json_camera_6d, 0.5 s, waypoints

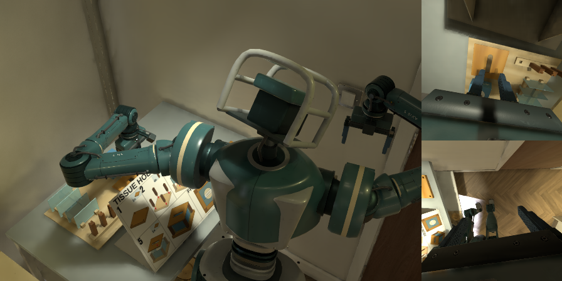R 467 11 1396, 3 72 69, 92 25 -30, 110. L -273 67 1657, 3 72 69, -57 58 -58, 30. Base. Camera 2117, -3 -72 -69
{"right": {"position": [0.467, 0.011, 1.396], "rotation": [0.392, -0.643, 0.658, 0.919, 0.254, -0.300], "gripper": 0.110}, "left": {"position": [-0.273, 0.067, 1.657], "rotation": [0.820, 0.377, -0.430, -0.571, 0.580, -0.581], "gripper": 0.030}, "base": [0.000, 0.000, 0.000]}

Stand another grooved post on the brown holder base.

{"right": {"position": [0.467, 0.011, 1.395], "rotation": [0.392, -0.643, 0.658, 0.920, 0.254, -0.300], "gripper": 0.110}, "left": {"position": [-0.354, 0.197, 1.592], "rotation": [0.826, 0.373, -0.423, -0.563, 0.579, -0.589], "gripper": 0.030}, "base": [0.000, 0.000, 0.000]}
